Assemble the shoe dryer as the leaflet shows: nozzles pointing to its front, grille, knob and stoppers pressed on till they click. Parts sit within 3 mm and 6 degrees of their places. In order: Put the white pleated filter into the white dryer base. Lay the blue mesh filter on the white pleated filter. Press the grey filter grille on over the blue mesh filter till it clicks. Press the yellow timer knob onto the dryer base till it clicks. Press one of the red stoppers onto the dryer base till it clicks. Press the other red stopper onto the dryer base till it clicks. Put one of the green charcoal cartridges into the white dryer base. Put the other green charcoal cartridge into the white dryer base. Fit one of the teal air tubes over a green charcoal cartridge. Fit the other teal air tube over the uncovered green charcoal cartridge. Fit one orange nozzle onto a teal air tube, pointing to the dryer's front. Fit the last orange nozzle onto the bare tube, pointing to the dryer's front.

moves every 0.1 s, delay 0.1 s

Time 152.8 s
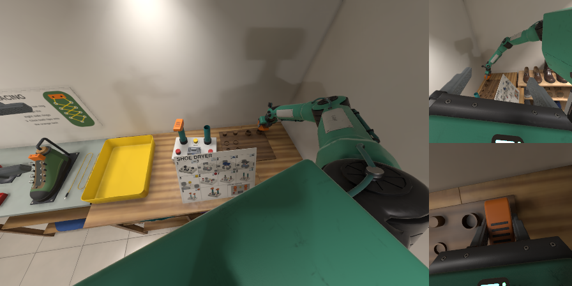C553 R583693440494592538599500516041e601584346 L414550289592510538532537413110e363617209 E473552

R485480495e503479504
R475470490500501500500
R467465486500502500500
R461463483500503500500e510477498
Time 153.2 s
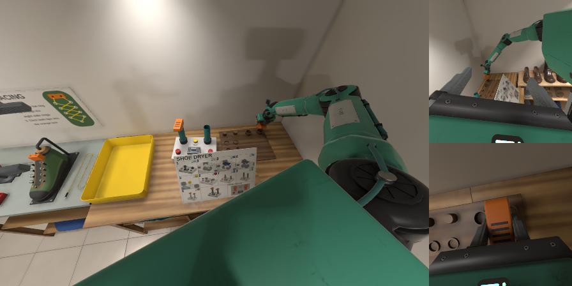C553 R576684437494592539599500515041e603575347 L414550289592510538532537413110e363616209 E473552

R459465482500503500500
R458467483500503500500
R457469483
R455471483500502500500
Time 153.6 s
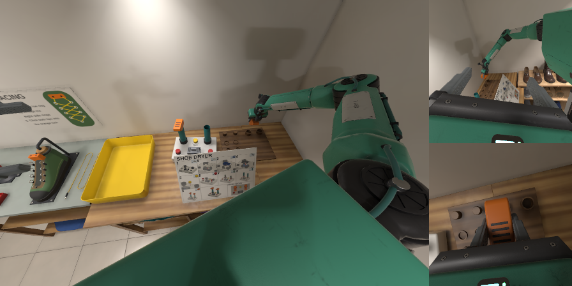C553 R558669429497592540599499511041e607565347 L414550289592510538532537413110e363616209 E473552

R455473482500503500500
R454473482e488489508
R454475481500502501500e483490511
R452477481500502501500e480491512
